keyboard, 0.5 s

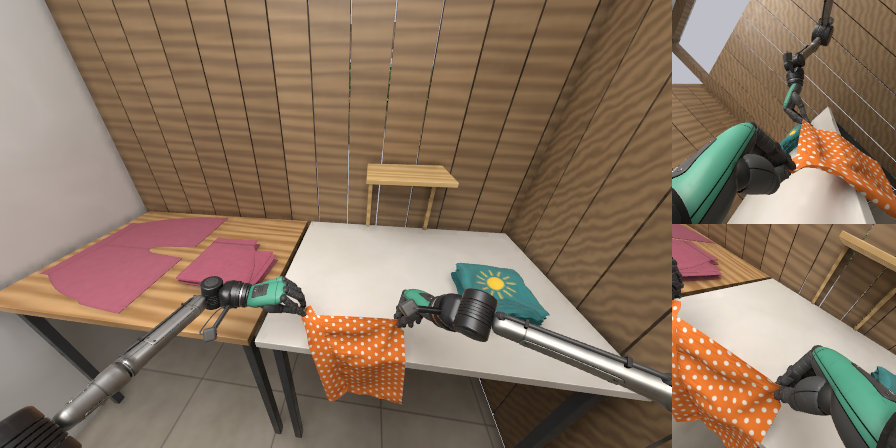R 156 492 354, -25 97 5, -6 -6 100, 0, tips 17 48 124, 23 55 127, 5 48 126, -13 47 122, -28 49 109. L -97 493 392, 69 72 12, -73 68 7, 0, tips 13 -49 122, 22 -51 126, 4 -46 124, -13 -47 122, -28 -49 109. Base. Camera 1392, 0 50 86, 100 1 0

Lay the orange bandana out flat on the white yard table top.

R> d4 f18 w35 k1 e2 l2 L> d4 f19 w34 k1 j1
